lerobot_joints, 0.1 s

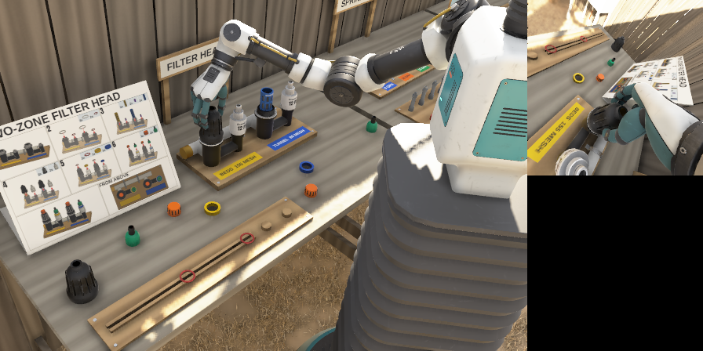R joints 38 22 69 52 -92 -62, 563 -316 170, 1 0 -100, 51 86 0, 54, tips 15 12 125, 24 81 126, 7 81 126, -10 40 66, -21 39 59. Torso joints 460. Base. Camera 347 858 987, 4 -76 -65, -99 -11 6
{"j1.pos": 38.5, "j2.pos": 22.1, "j3.pos": 68.9, "j4.pos": 51.6, "j5.pos": -91.7, "j6.pos": -61.9, "grip.pos": 56, "thumb_x.pos": 15.0, "thumb_y.pos": 12.2, "thumb_z.pos": 124.6, "index_x.pos": 24.0, "index_y.pos": 80.8, "index_z.pos": 125.5, "middle_x.pos": 6.6, "middle_y.pos": 80.8, "middle_z.pos": 125.7, "ring_x.pos": -9.9, "ring_y.pos": 40.2, "ring_z.pos": 66.2, "little_x.pos": -21.4, "little_y.pos": 39.0, "little_z.pos": 59.3, "t1.pos": 460.2, "forward.pos": 0.0, "left.pos": 0.0, "turn_left.pos": 0.0}

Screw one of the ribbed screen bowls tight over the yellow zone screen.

{"j1.pos": 36.1, "j2.pos": 22.3, "j3.pos": 72.5, "j4.pos": 50.6, "j5.pos": -89.5, "j6.pos": -56.2, "grip.pos": 47, "thumb_x.pos": 15.0, "thumb_y.pos": 16.2, "thumb_z.pos": 124.6, "index_x.pos": 24.0, "index_y.pos": 75.8, "index_z.pos": 125.5, "middle_x.pos": 6.6, "middle_y.pos": 74.8, "middle_z.pos": 125.7, "ring_x.pos": -9.9, "ring_y.pos": 40.2, "ring_z.pos": 66.3, "little_x.pos": -21.1, "little_y.pos": 39.1, "little_z.pos": 59.3, "t1.pos": 460.2, "forward.pos": 0.1, "left.pos": 0.2, "turn_left.pos": 0.0}
